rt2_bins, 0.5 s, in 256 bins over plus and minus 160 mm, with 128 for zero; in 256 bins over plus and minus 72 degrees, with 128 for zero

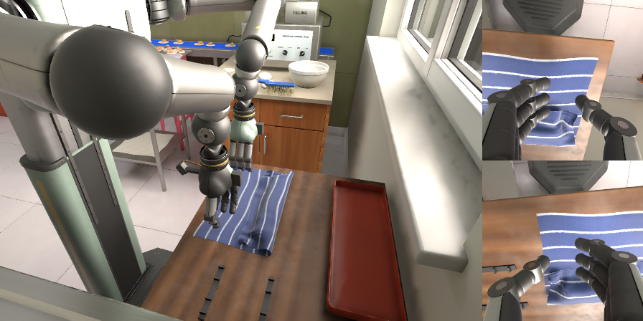R 379 -56 56, 1 1 -100, -4 100 1, 34, tips 0 -27 145, 23 25 147, 0 25 147, -23 25 147. L 364 175 57, 0 0 -100, -6 100 0, 34, tips 0 27 145, 23 -25 147, 0 -25 146, -23 -25 147. Base. Camera 609 -531 557, -28 78 -55, 94 33 -2

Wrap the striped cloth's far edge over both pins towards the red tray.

0 108 118 130 128 128 128 184 128 128 128 128 128 128 128 128 128 128 128 128 107 135 131 128 128 128 184 128 128 128 128 128 128 128 128 128 128 128 128 128 128 128
